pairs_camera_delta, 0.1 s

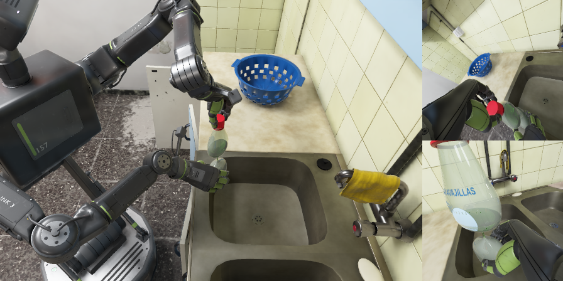R 17 97 970, 34 6 94, 87 37 -33, 43, tips 16 16 124, 22 75 126, 4 74 125, -12 70 121, -27 70 109. L 22 -57 820, -3 70 72, -57 58 -59, 25, tips 15 -26 125, 21 -66 126, 4 -66 125, -12 -59 122, -28 -61 109. Camera 837, 3 -70 -71

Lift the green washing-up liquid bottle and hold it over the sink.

R: position x=+0 y=+0 z=+1 rotation rx=+0.0 ry=-0.1 rz=+0.3 grip=-15 thumb thumb_x=+2 thumb_y=+27 thumb_z=-6 index index_x=-1 index_y=-16 index_z=-3 middle middle_x=+0 middle_y=-9 middle_z=-2 ring ring_x=+0 ring_y=-4 ring_z=-1 little little_x=+0 little_y=+0 little_z=+0 | L: position x=-1 y=-2 z=+0 rotation rx=+0.0 ry=-0.2 rz=-0.2 grip=+3 thumb thumb_x=+0 thumb_y=+3 thumb_z=+0 index index_x=-1 index_y=-3 index_z=+0 middle middle_x=+0 middle_y=-3 middle_z=+0 ring ring_x=+0 ring_y=-4 ring_z=+0 little little_x=+0 little_y=-3 little_z=+0
